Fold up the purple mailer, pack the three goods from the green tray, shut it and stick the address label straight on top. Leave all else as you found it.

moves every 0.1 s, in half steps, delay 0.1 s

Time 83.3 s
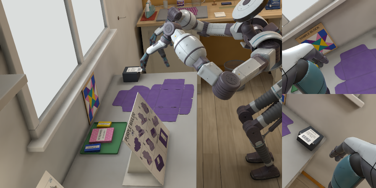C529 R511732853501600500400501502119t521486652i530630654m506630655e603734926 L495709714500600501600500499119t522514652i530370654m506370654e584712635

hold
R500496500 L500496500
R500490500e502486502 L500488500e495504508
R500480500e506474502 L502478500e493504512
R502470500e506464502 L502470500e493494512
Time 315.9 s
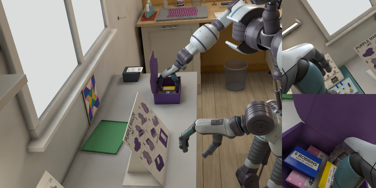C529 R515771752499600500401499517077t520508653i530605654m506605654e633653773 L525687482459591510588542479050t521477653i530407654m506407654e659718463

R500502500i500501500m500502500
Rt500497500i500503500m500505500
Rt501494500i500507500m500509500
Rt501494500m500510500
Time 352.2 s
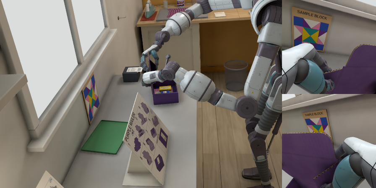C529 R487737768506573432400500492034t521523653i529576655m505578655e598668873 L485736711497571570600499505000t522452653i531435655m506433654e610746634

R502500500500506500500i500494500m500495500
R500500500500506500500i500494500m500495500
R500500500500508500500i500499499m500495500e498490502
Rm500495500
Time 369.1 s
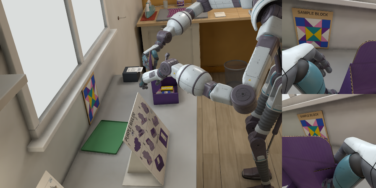C529 R487737768501573432400500499003t521535653i530558653m506557652e598665874 L485736706502580560600497501046t521475653i530409655m506409655e597711597

L498500502500502500500
hold
hold
hold
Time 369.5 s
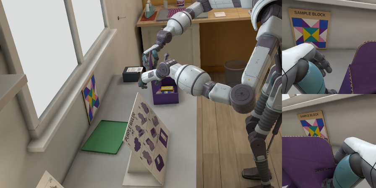C529 R487737768501573432400500499003t521535653i530558653m506557652e598665874 L485736706503580560600497500046t521475653i530409655m506409655e595711598

L500502500
L501502508502504502500
L503504522504512503500
L506508532504518503500
L506508536504520503500
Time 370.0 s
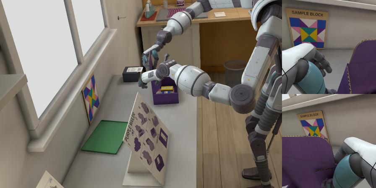C529 R487737768501573432400500499003t521535653i530558653m506557652e598665874 L485736708504579561600498496046t521475653i530409655m506409655e595712598

L508506533508518503500
L510502533510516501500
L510502533510512499500
L506500536508508499500
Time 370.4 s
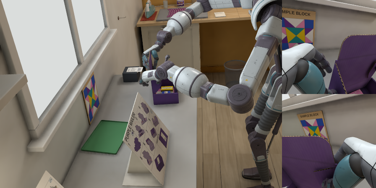C529 R487737768501573432400500499003t521535653i530558653m506557652e598665874 L487737714510577563599501484046t521475653i530409655m506409655e593713601

L502502536504506500500t501500501
L498500536502506498500e482504520
L494500535e481502522
L490500533e483506522
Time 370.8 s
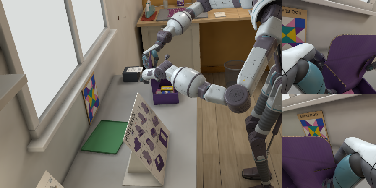C529 R487737768501573432400500499003t521535653i530558653m506557652e598665874 L489737722515574566597501477046t521475653i530409655m506409655e590715605

L493502525
L497502512t502499500
hold
Rt498518495i500495498m501498499
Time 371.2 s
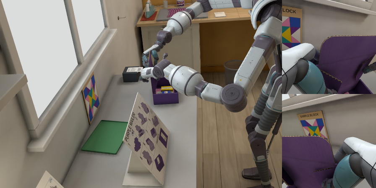C529 R487737768501573432400500499003t521535653i530558653m505557652e598665874 L487737728516574566597500476047t521476654i530409655m506409655e588715609

Lt502499499
Lt501498499i500504500m500504500
L500500500502496500500t500498500i500505500m500505500
L500500500502494500500t500499500i500505500m500505500
L500502500500494500500i500505500m500505500
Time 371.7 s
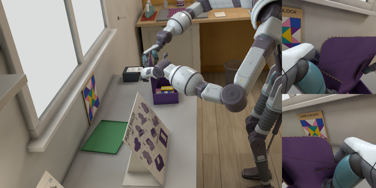C529 R487737768501573432400500499003t521535653i530558653m506558652e599665874 L487737728515573566597500477044t521476653i530412655m506412655e588716608

L500502500500494500500i500505500m500505500
L500502500500494500500i500505500m500505500
L500500500500494500500i500506500m500505500
L500500500500494500500i500506500m500505500
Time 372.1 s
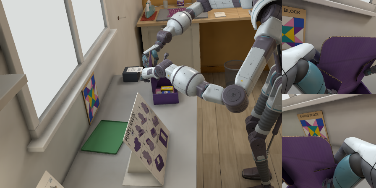C529 R487737768501573432400500499003t521535653i530558653m506558652e599665874 L487737728512573567598500482038t521476653i530418655m506418655e589717608

L502500500500494500500i500506500m500505500
L502502500500492500500i500506500m500505500
L500502500500492500500i500506500m500505500
L500502500500494500500i500501500m500505500
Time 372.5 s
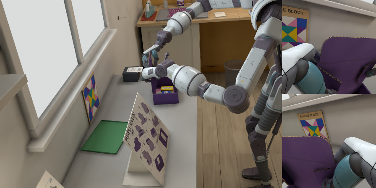C529 R487737768501573432400500499003t521535653i530558653m506558652e599665874 L488737727510573568599500485032t521476653i530424655m506423655e591718608

L500500500498494500500m500506500
L502502500498494500500t500496500i500504499m500501500
L500502500500496500500t501490499i500508498m500502498
Ri499495498m500499500 Lt501483497i499511497m500504497
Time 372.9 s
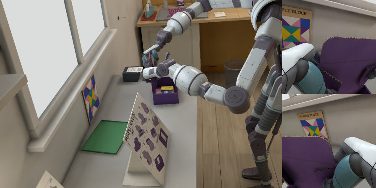C529 R487737768501573432400500499003t521535653i530558653m506558652e599665874 L487737727506573568600500490030t521476653i530425655m506427656e592719609

Lt501481497i499512496m500506497
L500500500t501486497i499511496
Lt500490498i500513496m501505499
Li500512497m500504500
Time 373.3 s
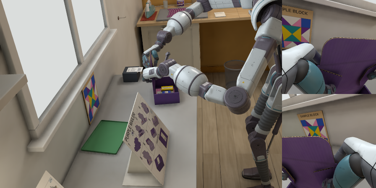C529 R487737768501573432400500499003t520535653i530558653m506558653e598665874 L487737727506573568600500492008t522461651i529433653m506432653e592719609

Lt500494499
R500502502t499509498i500498499 Lt500491498i499511496m500503499
Rt501500500i500501500m500499500 Lt500489497i499511496m500504499
R502502504t500499500m500501500 Li499511496
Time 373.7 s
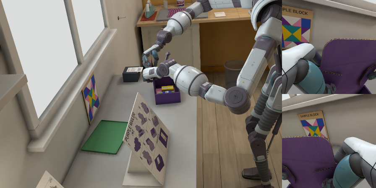C529 R487737767501573432400500499003t520535653i530558653m506558653e599665874 L488737727506573568600500492005t522461652i530436654m506436652e592719609

R504502503 Lt500488497i500511496m500503500
R506502501t499500500i500502501m500502500 Lt500487497
R506502501t499500500i500503501m500502500 Lm501503499
Rt499496499i500508501m500506500
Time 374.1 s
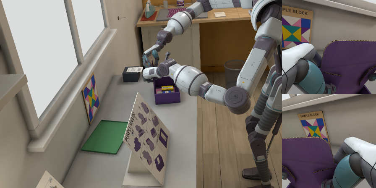C529 R488737768501573432400500499006t521532653i530558653m506560653e599665874 L488737727506573568600500492004t522462652i530438654m506438653e592719609

R504502502t500494500i500516500m500514501
R504502502t501491499i500524499m500519500
R504500502t501489499i500528497
Rt501490500i500516500m500513501
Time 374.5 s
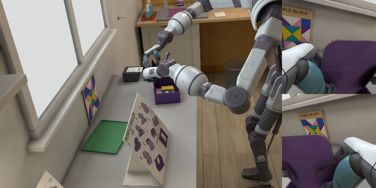C529 R489737768501573432400500499026t520526653i530572655m506573654e600665875 L487737727506573568600500492004t522462652i530437654m507438653e592719609

R504500500t501493500i500505501m500508501
R504500500
R504500500t502500500i500498500
R506500503t501502500
